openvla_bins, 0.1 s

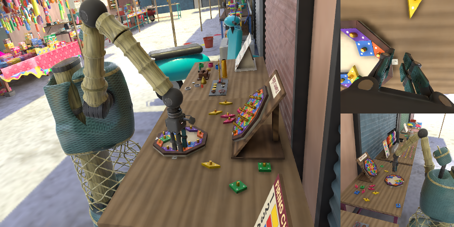R 43 143 1200, 14 90 41, -54 42 -73, 26. Base. Camera 707, -15 -90 -41

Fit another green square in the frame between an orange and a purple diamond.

140 132 115 127 126 127 59 128 128 128
